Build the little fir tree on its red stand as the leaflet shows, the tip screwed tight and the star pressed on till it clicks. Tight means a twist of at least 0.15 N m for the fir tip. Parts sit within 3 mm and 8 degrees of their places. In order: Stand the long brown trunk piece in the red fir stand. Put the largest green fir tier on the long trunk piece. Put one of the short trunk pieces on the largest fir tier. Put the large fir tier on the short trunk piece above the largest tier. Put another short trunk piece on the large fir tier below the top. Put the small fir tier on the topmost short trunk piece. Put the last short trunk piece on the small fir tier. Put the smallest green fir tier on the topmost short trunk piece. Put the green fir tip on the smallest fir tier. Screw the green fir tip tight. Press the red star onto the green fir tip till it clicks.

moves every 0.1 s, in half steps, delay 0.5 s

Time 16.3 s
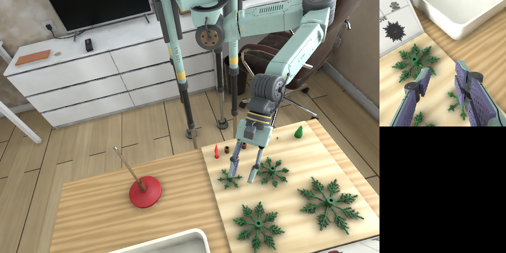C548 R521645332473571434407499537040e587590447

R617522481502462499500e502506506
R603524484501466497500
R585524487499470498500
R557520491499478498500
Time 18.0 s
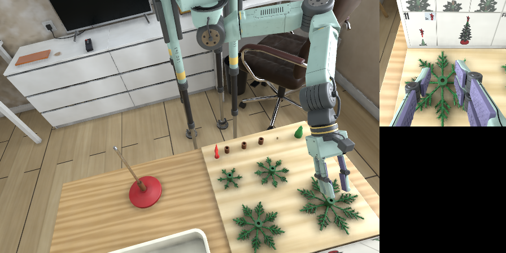C548 R573656322514571431402500480032e589597451

R500516500
R501512502
hold
hold
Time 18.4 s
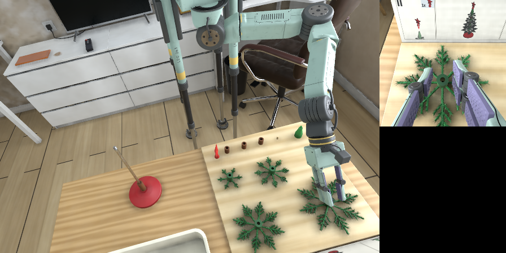C548 R573664321514571431402500480032e589603449

R500500500500500500468
hold
hold
hold
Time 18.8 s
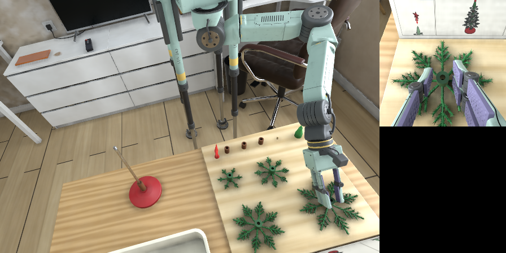C548 R573666321514571431402500480032e589604449

hold
hold
hold
hold
hold
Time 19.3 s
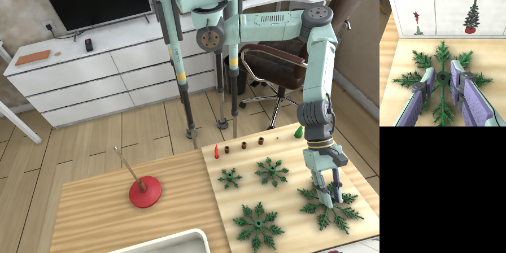C548 R573666321514571431402500480019e589604449

hold
R500486500
R500470500
R500444500e499460503
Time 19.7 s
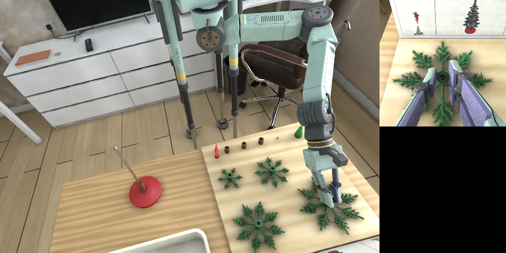C548 R573666321514571431402500480019e589604449

R500430500e498446505
R500434500e497454503
R500454500
R499476498
hold
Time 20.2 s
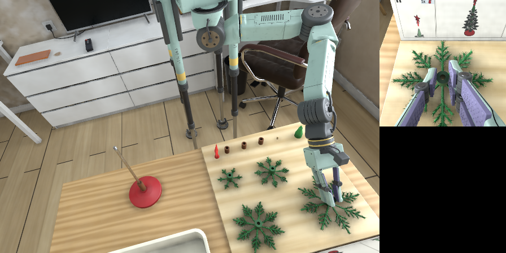C548 R573660321514571431402500480019e589600449

hold
hold
R492492501500504500500
R480482503499508498500
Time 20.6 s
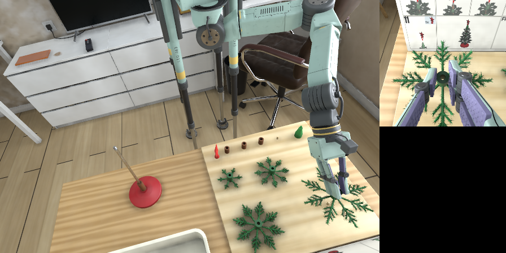C548 R573650321514571431402500480019e588593450

R461466504499514498500
R445454506500522500500
R426440509501528502500
R414434509501532502500
R404432511500534500500
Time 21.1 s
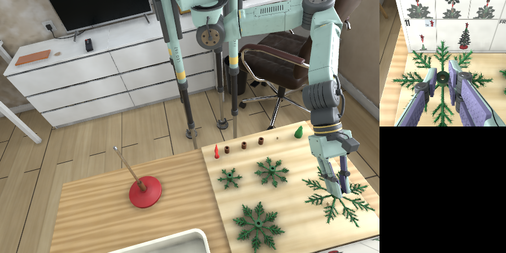C548 R572649321513571431402500482019e588592450

R402436512500534500500
R399440511500534500500
R397440511500534500500
R397444511500534500500
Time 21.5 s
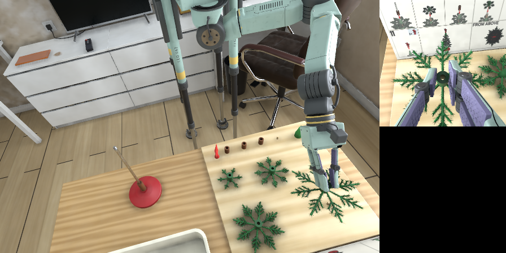C548 R559638323501571429400500498019e587586451

R397446511501534502500
R397446511501534502500
R394448513500534500500
R395452512500534500500
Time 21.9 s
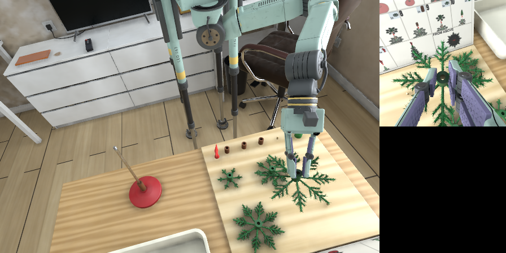C548 R536624326483571431403501525019e585581449

R392454513500534500500
R394456513501534502500
R394456513501532502500
R392458513500534500500
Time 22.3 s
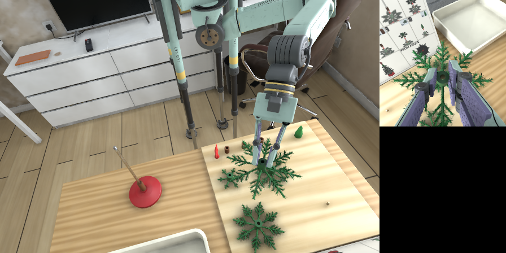C548 R517614328469571437410500544019e583579442

R390462514500534500500
R392466513498532501500
R390470514498532501500
R388474515501534502500
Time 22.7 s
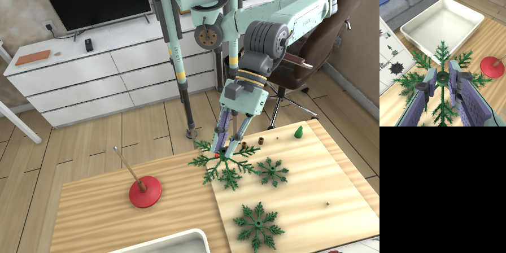C548 R492603331453571448426500567019e578578431

R386480516501534502500
R385490514500534500500
R386498516498532501500
R398510513498528501500
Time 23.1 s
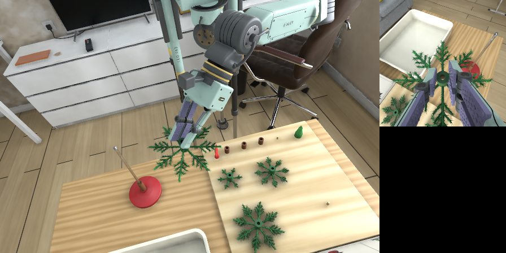C548 R469596334442571460444501583019e570577417

R415518513501524502500
R441520508501518502500
R465516505500512500500
R485508501
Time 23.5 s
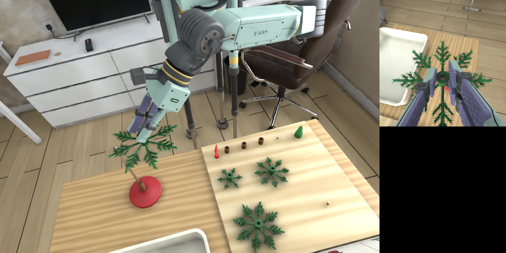C548 R448593337435571474463500593019e556577402

hold
hold
hold
hold
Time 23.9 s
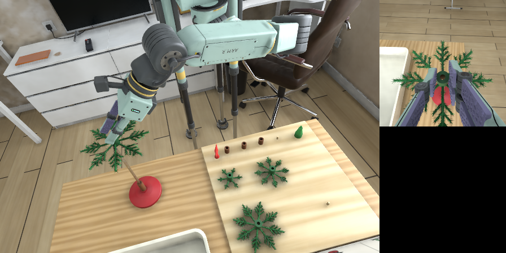C548 R432597339431571485479500598019e547580394

R501506502
R501514502
R502522499
R500530500
R500550500
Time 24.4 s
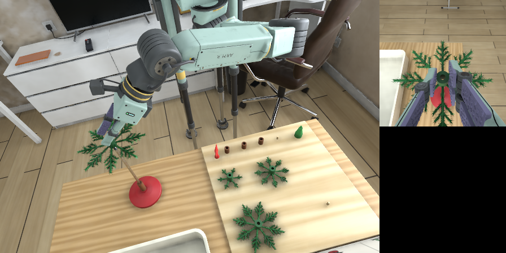C548 R431597339431571486479500598019e547580394

R500574500
R502592499
R502602499
R502606499
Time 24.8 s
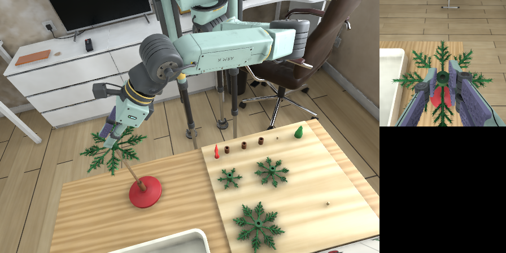C548 R432601339431571486479500598019e548582394

R500606500500500500500
R500606500
R502600499
R502582499
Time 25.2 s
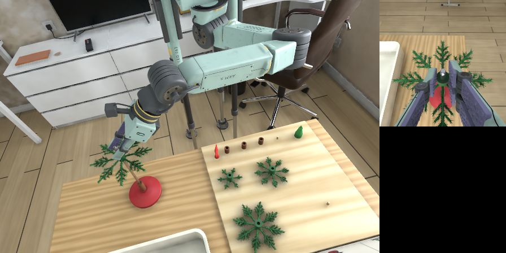C548 R432622339431571486480500598019e551591394

R500558500
R500538500
R500524500
R500512500
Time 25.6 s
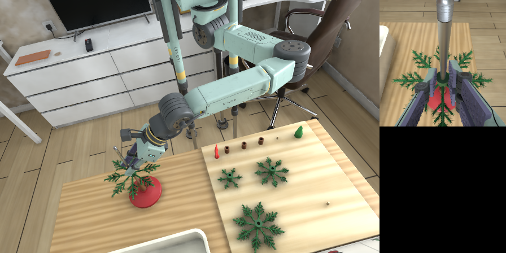C548 R431641339431571486480500598019e552601393

hold
hold
R502500499500500500514
hold
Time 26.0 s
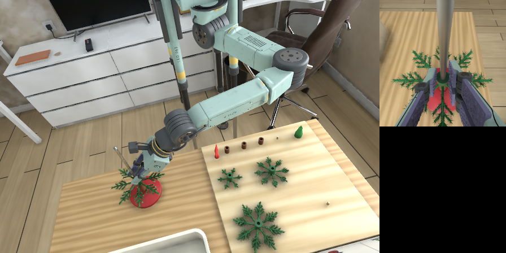C548 R431650339431571486479500598019e552606393

hold
hold
hold
hold
hold
